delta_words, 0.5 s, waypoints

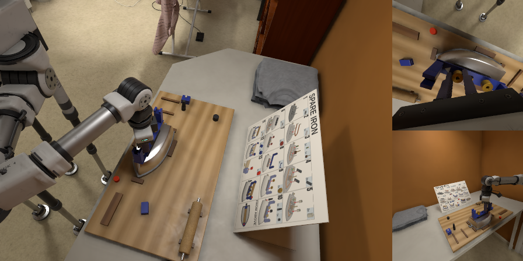R -116 637 408, 0 100 0, -33 0 95, 24. Base. Camera 752, 6 80 60, 100 -7 0

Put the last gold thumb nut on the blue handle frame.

R down 1 tipaway 1 cw 43 close 10 B500500500
